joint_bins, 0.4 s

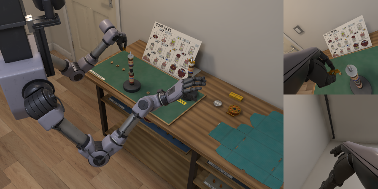R joints 26 14 111 138 30 -136, 684 -318 495, 92 -36 -18, 16 -9 98, 96, tips 15 -12 123, 26 105 124, 5 106 125, -16 106 122, -40 102 103. L joints 32 14 103 -9 -103 38, 572 405 311, 8 -6 -99, -71 -70 -2, 5, tips 14 -32 124, 22 -59 125, 5 -45 63, -12 -43 56, -28 -40 51. Torso joints 491. Base. Camera 94 -1194 1369, 26 71 -66, 93 -36 -1

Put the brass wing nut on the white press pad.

128 128 128 128 128 128 255 128 128 128 128 128 128 128 128 128 128 128 128 128 128 128 140 119 119 124 129 119 0 128 134 130 128 122 131 128 128 128 128 128 127 128 128 128 128 128 128 128
